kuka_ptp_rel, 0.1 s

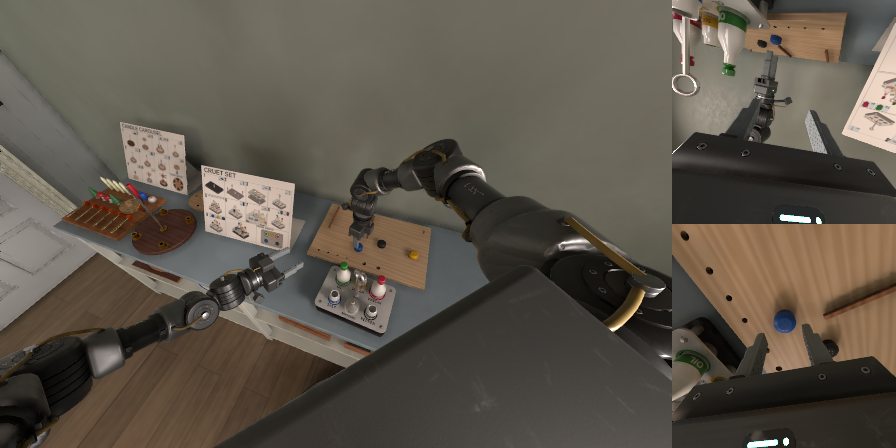R joints 75 31 -120 64 -51 4 -84, 562 -362 76, -1 0 -100, 51 -86 -1, 49. L joints 54 19 -103 80 11 8 57, 531 -84 185, 27 -93 -25, 96 28 0, 64. Torso joints 893. Base. Camera 120 -34 815, 58 -29 -76, -45 -89 0

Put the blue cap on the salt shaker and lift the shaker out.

R: PTP_REL {A1 -0.45, A2 -0.39, A3 -0.07, A4 -0.82, A5 0.28, A6 0.20, A7 -0.21}
L: PTP_REL {A1 -1.70, A2 -2.62, A3 1.01, A4 -4.52, A5 1.38, A6 2.07, A7 -0.37}
